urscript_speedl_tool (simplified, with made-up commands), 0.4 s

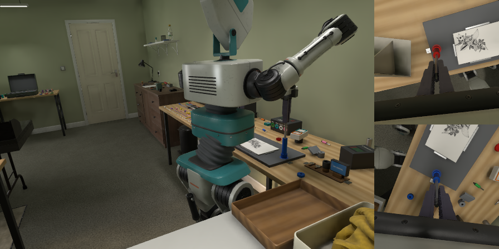R 479 367 1162, 0 100 0, 73 0 69, 10. L 328 365 1510, 0 100 0, 30 0 -95, 10. Base. Camera 576, -2 29 96, 100 7 0

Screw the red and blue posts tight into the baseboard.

right: speedl(in_tool([0.000, 0.000, 0.000, 0.00, 0.00, 0.14]), a=5)
right: rq_move(254)
left: speedl(in_tool([-0.001, -0.001, 0.000, 0.00, 0.00, 0.14]), a=5)
left: rq_move(254)
set_base([0.000, 0.000, 0.000])
